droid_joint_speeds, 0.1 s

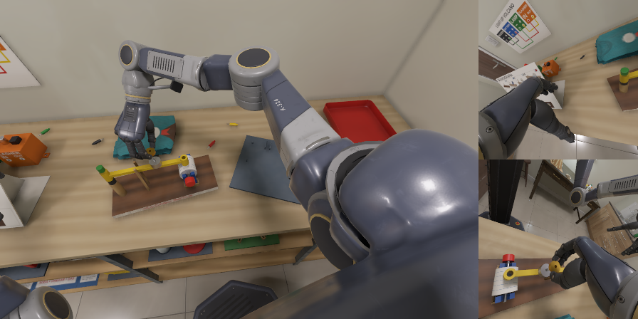R joints 9 89 -98 35 133 -94 -106, 555 -53 204, 0 2 -100, -65 76 1, 19, tips 15 28 124, 24 64 125, 6 62 125, -10 43 56, -22 42 51. L joints 11 47 -1 94 7 -104 -6, 572 265 259, 0 0 -100, -100 0 0, 96, tips 15 12 123, 21 -106 124, 4 -106 125, -13 -107 122, -28 -104 102. Torso joints 621. Base. Camera 96 -42 674, 49 -34 -80, -57 -82 0

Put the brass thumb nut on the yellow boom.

[0.00, -0.04, 0.00, 0.01, -0.02, 0.03, -0.01, 0.96, 0.000, 0.000, 0.000, 0.000, 0.000, 0.000, 0.000, 0.000, 0.000, 0.000, 0.000, 0.000, 0.000, 0.000, 0.000, 0.00, 0.00, 0.00, 0.00, 0.00, 0.00, 0.00, 0.00, 0.000, 0.000, 0.000, 0.000, 0.000, 0.000, 0.000, 0.000, 0.000, 0.000, 0.000, 0.000, 0.000, 0.000, 0.000, 0.000, 0.000, 0.000, 0.00]
